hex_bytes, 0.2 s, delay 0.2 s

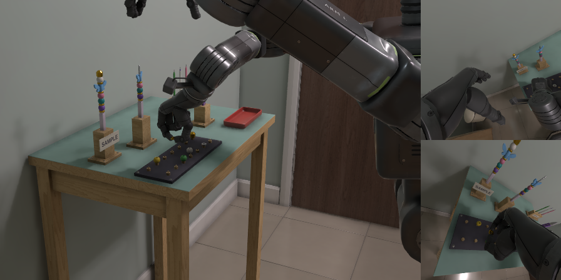R -78 447 1141, 0 100 0, -71 0 71, 2, tips 17 34 107, 18 57 108, 6 44 67, -10 41 59, -22 40 54. L -83 130 1014, 0 100 0, 97 0 -26, 96, tips 15 12 123, 21 -106 124, 4 -106 125, -13 -107 122, -28 -104 102. Camera 507, 0 36 93, 100 -1 0

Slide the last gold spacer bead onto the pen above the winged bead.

77B91C62D8037FD727FFF800800800800800800800800800800800800800800800800800800800800800000800800800800800800800800800800800800800800800
